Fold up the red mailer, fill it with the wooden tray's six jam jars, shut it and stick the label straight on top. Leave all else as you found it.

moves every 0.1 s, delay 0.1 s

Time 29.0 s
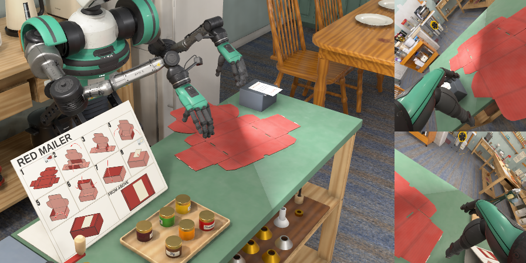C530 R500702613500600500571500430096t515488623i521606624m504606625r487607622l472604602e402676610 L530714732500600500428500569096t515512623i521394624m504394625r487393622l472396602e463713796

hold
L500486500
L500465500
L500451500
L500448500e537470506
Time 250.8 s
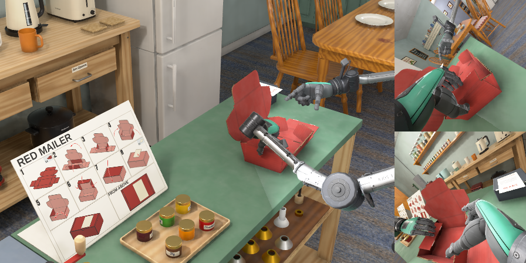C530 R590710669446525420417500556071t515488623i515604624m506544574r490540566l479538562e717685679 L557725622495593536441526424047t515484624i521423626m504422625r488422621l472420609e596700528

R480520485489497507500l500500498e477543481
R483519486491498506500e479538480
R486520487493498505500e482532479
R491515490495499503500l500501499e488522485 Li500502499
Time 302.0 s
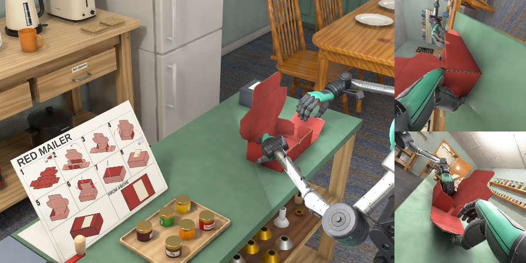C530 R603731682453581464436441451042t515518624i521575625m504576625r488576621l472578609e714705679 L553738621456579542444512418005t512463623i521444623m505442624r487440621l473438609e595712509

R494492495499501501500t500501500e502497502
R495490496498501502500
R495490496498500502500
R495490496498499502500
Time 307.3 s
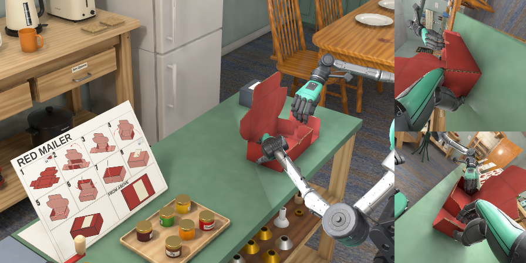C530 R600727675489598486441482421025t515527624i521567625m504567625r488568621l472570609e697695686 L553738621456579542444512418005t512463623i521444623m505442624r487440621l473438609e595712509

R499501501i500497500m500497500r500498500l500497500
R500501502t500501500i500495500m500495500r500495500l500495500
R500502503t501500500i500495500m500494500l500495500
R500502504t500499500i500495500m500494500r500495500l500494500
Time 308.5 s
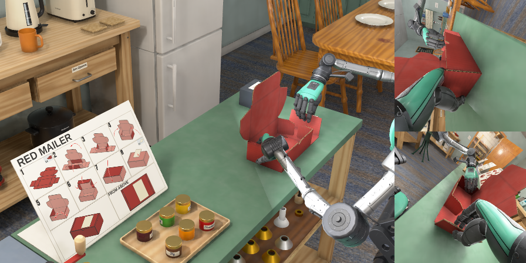C530 R602727677491599487441484421005t515531624i521551625m504551625r488551622l472553610e697694687 L553738621456579542444512418005t512463623i521444623m505442624r487440621l473438609e595712509

R493486495508500494500t500502501i500499501
R492487494508500494500t500502500i500500499r500496500l500497500
R492488492509500493500t501508497i499496497m500499498
R491488491510500492500t501513495i499495497m500498498
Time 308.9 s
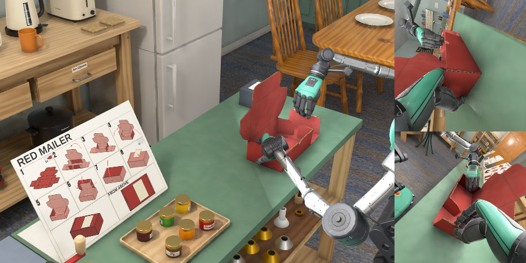C530 R600721675500600500440500420001t515534624i521549624m504550625r487549622l472550610e692691688 L553738621456579542444512418005t512463623i521444623m505442624r487440621l473438609e595712509

R489488489511500491500r501497498
R488488487510500491500i500495498m501497499r501496498l500499500
R487489485509500492500t501511497
R487490485509500493500i500495499r500497499
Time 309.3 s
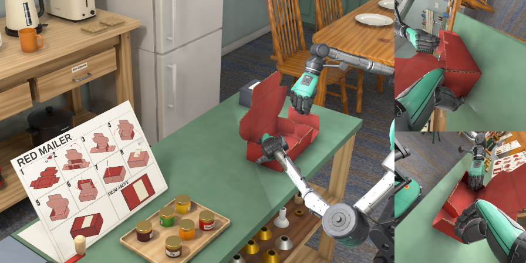C530 R597716670510599513441517421000t515535623i520549624m504550624r488549622l472549610e681687687 L553738621456579542444512418005t512463623i520444623m505442624r488441621l473438609e595712509

R487492485508500495500m500497499 L499515500
R487493485506500496500t501512496i500495498r501497498
R488495486505500496500t501513496i500494498m500496499r501497498
R489496488504500496500
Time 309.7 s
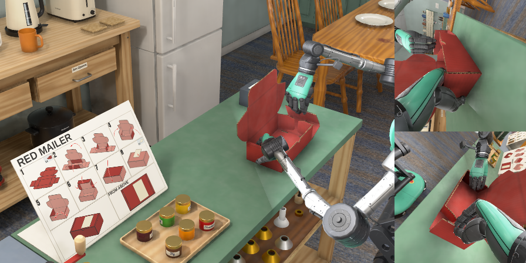C530 R592712663518595525443531424000t515538623i521548624m504548624r488547621l472549610e672684684 L553738621455579543444513418005t512463623i520444623m505442624r488441621l473438609e595712508

R493498494503500497500i499495498m500499499r500503500l500504500
R496501498t501509497
hold
hold
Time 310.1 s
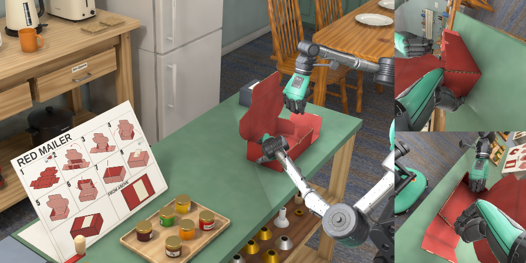C530 R591712661520594528444534425000t515540623i521548625m504548624r488549621l472552609e669683683 L553738621455579542445512418005t512463623i520444623m505442624r488441621l473438609e595712509

Rt502509497
hold
Rt501504499i500497499m500500501r500501501
Rt501499501i500499500m500501501
Rt501498501i500499500
Rt501499500
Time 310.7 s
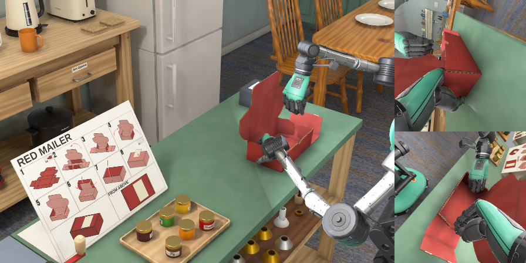C530 R591712661520594527444534425000t515538624i521549625m504549625r488551622l472553610e669684683 L553738621455579542445512418005t512463623i520444623m505442624r488441621l473438609e595712509

Rt501502499
Rt501508497i499496498m500499499r500499499
R500501503499500500500t501509497l500501500 Lt503489497r500501500l500501500
R505500510495499503500t501501499i500504500m500506500r499506500l499506500 L498513499t501498499i500501500m500501500l500501500
R510499517491499506500t501490501i501514501m499518503r499514501l500514500 L498512499t500501500i500499500m500499500r500499500l500499500
R512499520490500508500t500484502i500517501m500520501r500516501l500517500 L498510499t500501500i500498500m500498500r500498500l500498500
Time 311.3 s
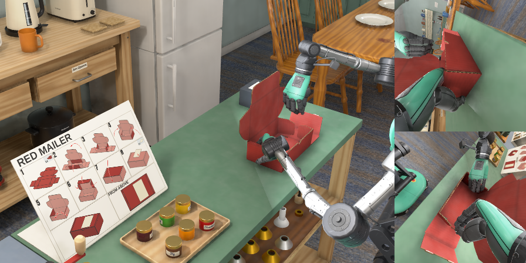C530 R593712664517596523444529423000t515539622i521551625m504552624r487553621l472556610e674685685 L553738622455579542444512418006t512464623i520444623m505442624r487441622l473439609e595712509

R512498519490500508500t500486502i500514500r501510500 L498508499t500501500i500497501m500497500r500497500l500497500
R512498518490499507500i500509500r500508500l501507499 L498507499t500502500i500496501m500497500r500497500l500497500
R512500518489499507500r500505500 L499503499498501499500i501495501l500497500
R512506518488500508500 L500495498495502496500i501495501
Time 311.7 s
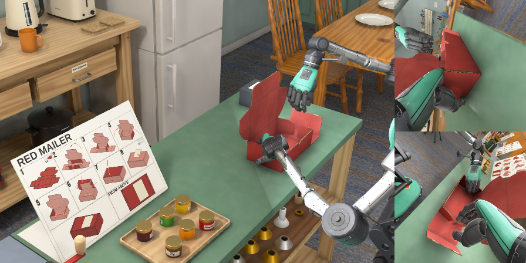C530 R598711671506599509442510419029t515524625i521568626m504569625r488568622l472572609e685687688 L553738621456580541444511418010t512467623i520443623m505439624r487437621l473435609e595712509

R511511517488500508500 L501487498492502493500i501495501
R512512517488500509500 L502479499491502491500t501502500m500499500r500498500l500498500
R512512516488500509500 L503477499491502490500t502503501i500499502m500498501l500499500
R511512514489500508500 L503475498491502490500t503503501i500499501m500498501
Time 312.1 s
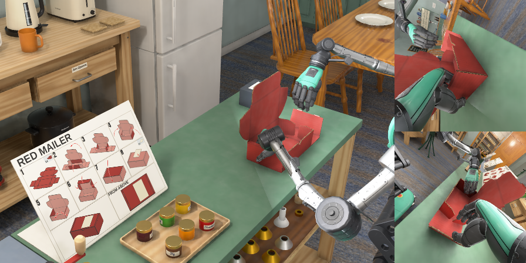C530 R602715678493599491442488419031t515524625i521569626m504570625r488570622l473572609e696691688 L554732621466588533443509418015t512468623i521438624m505438624r487436621l473433609e589708514

R508513510490500506500 L505475499490501490500i500499501m500498501
R505513506493500504500 L508476503491500490500i500498500
R502513502496500503500 L512479508492500490500
R500513499 L517485516493500491500t500501500
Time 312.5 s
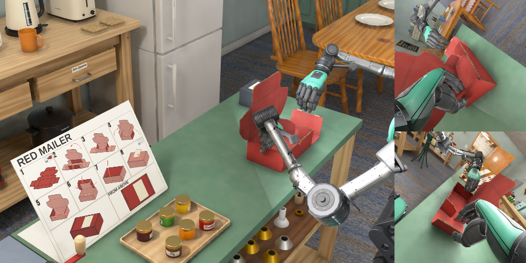C530 R605720681485596478444473421031t515524625i521569626m504570625r488570622l473572609e700695687 L558722621480596522443507418020t515471624i521436625m505436625r487435621l473433609e583703522

R499513497 L521493521495500493500
R498513497 L521504523497500494500
R498512497 L519511522498500496500
R498512497 L515517519499500498500
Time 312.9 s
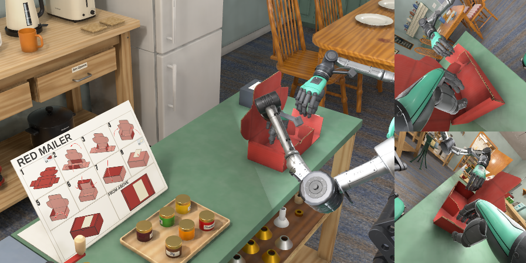C530 R604725680484596477444472422031t515524625i521569626m504570625r488570622l473572609e700697686 L566721630491598515444507418021t515471624i521436625m505436625r487435621l473433609e583703532

R498512497 L511520515499500499500
R499511497 L508524511
R499509497e501500500 L506526507500500499500
R499506498 L504528504
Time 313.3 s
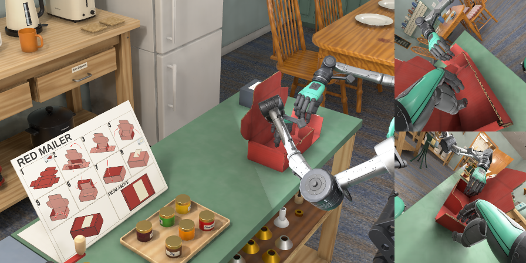C530 R603730679484596477444472422031t515524625i521569626m504570625r488570622l473572609e700698685 L571730636492599513444507418021t514471624i521436625m505436625r487435621l473433609e586706535

R499503499 L502524502
L501514501
hold
Lt501500500
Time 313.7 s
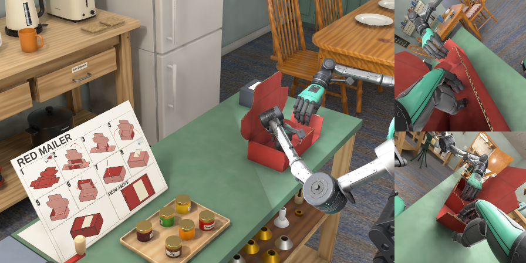C530 R603731678484596477444472422031t515524625i521569626m504570625r488570622l473572609e699698685 L572738637493599514444507418021t514471624i521436625m505436625r487435621l473433609e587708536

R500500501
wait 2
R501499500
R502499501
R501499501 Lt502499500
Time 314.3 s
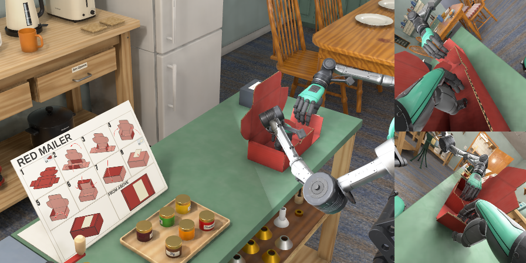C530 R604731679484596477444472422031t515524625i521569626m504570625r488570622l473572609e700698685 L572738637493599514444507418021t514471624i521436625m505436625r487435621l473433609e587708536

hold
Lt502499501
hold
R500500500 L501505500
L501507500t502500500
L500509500
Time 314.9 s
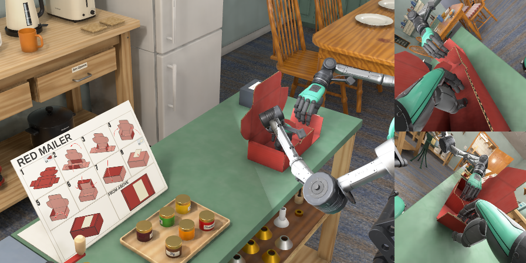C530 R604731679484596477444472422031t515524625i521569626m504570625r488570622l473572609e700698685 L572738637492599514444507417020t514471625i521436625m505436625r487435621l473433609e587708536

L500510500
L500511500t503500500
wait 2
Lt503500501
hold
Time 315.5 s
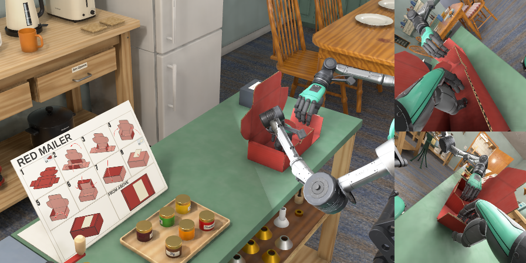C530 R604731679484596477444472422031t515524625i521569626m504570625r488570622l473572609e700698685 L571738637492599514444507417020t514471624i521436625m505436625r487435621l473433609e587708536

hold
Rt500507500i500494500m500495500r500495500l500495500 L501511500
Lt503501501
Rt500506500i500494500m500495500r500495500l500495500
R499501500500500499500t500505500i500494500m500495500r500495500l500495500 Lt504501501
Rt500505500i500494500m500495500r500495500 L500512500
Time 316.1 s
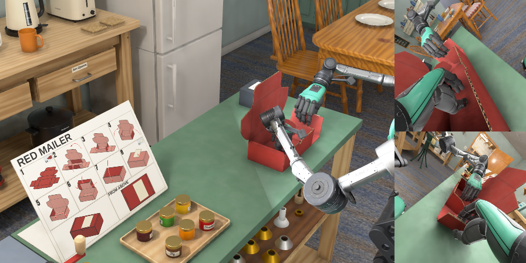C530 R604731679484596478444472422018t515531625i521563626m504564625r488565622l472567609e700698685 L572738637492599514444507417020t514471624i521436625m505436625r487435621l473433609e587708536

R500500500t500505500i500493500m500495500r500495500l500496500
R500500501501500500500t500505500i500493500m500495500r500495500l500496500
Rt500505500i500493500m500495500r500495500l500496500
R499501501t500506500i500494499m500495500r500495500l500496500
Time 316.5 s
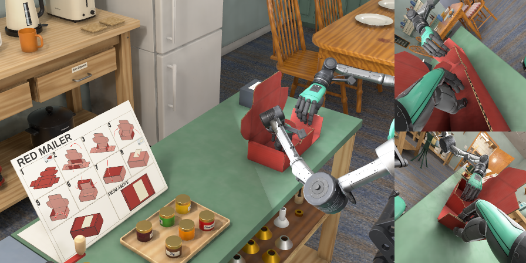C530 R604731678484596479444474421004t515537625i521554626m504557625r488558622l472561609e700698685 L571738637492599514444507417020t514471624i521436625m505436625r487435621l473433609e587708536

Rt500500499m500495500r500495500l500496500
Rt500502499m500497500r500494500l500495500
R499501500500500499500t501515495i499491497m500498499r500492500l500491500 Lt505501500
Rt503528489i498486494m500496497
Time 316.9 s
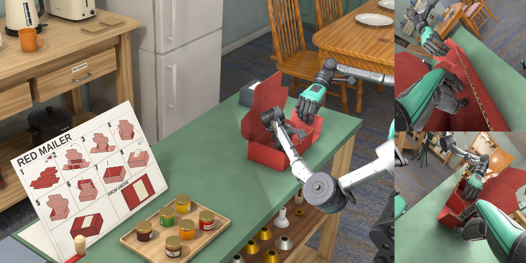C530 R604731678485596479444474421001t515537625i521552626m504553626r487552622l472556609e700698685 L571738637492599514444507417020t515471624i521436625m505436625r487435621l473433609e587708536

R499500500t504535483i498481492m500494496r501494497
R498495499502500498500r502492496l501498500
R496489498505501496500t505534483 Lt505501501
R495486496507500495500r501493497
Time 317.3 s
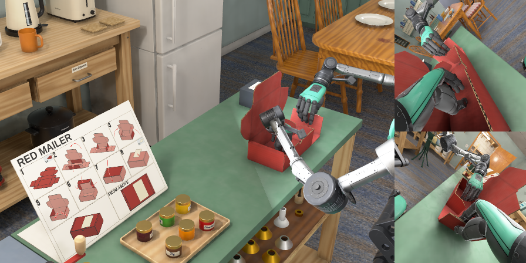C530 R604729678487597481444477421000t515539625i521550626m504552624r487551623l471551610e699696686 L571738637492599514444506417021t515471624i521436625m505436625r487435621l473433609e587708536

R495486495506500495500l501498499
R494487495506500495500i498483492m501496498
R495489495506501495500 Lt504501502
R494489495506501496500
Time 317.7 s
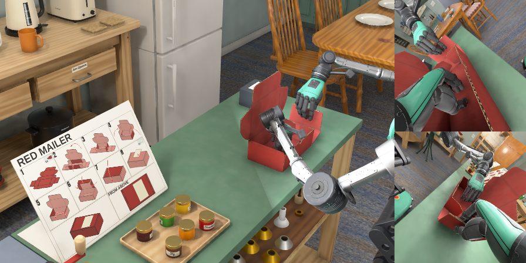C530 R602723675495600492443491419000t515539625i522550626m505552624r487551623l472550609e696693687 L571738637492599514444507417020t515471624i521436625m505436625r487435621l473433609e587708536

R495490495505501496500
R497493498r502492496 Lt504502501
R498498500501500499500
hold
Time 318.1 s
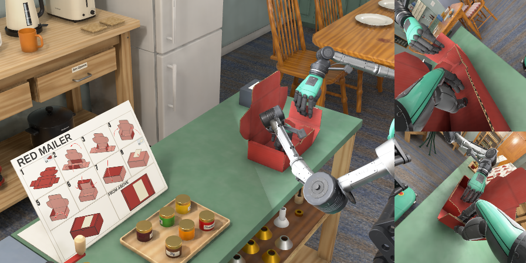C530 R601721674498600497442496419000t516539625i523550626m505552624r487550623l472550609e693692688 L571738637492599514444507417020t515470625i521436625m505436625r487435621l473433609e587708536

hold
R494493494505501496500
R488486486511500492500
R485484482513500491500
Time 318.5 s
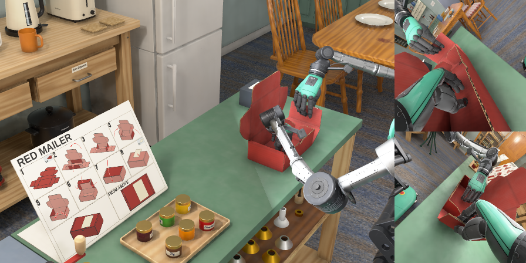C530 R600719672502600502442503418000t516539625i523550626m505552624r487550623l472550609e688690688 L572738637491599513444506417020t515471625i521436625m505436625r487435621l473433609e587708536

R485486483512501491500 Lt504502500
R487488485510501493500
R489491487508500494500
R490493489507500495500
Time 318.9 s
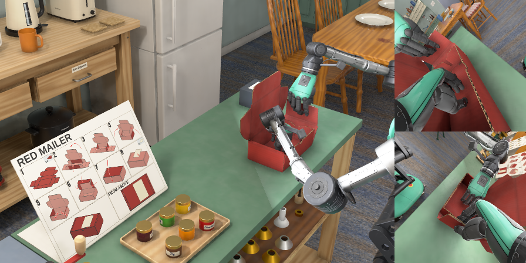C530 R595714665515597520444525421000t516539625i523551626m505552624r487550623l472550609e677687686 L571738637492599514444507417020t515471624i521436625m505436625r487435621l473433609e587708536

R491493490506500496500i496482491m500497498r502491495l500499500 L501512499
R494494494 Lt504503501
hold
R499498501501501500500
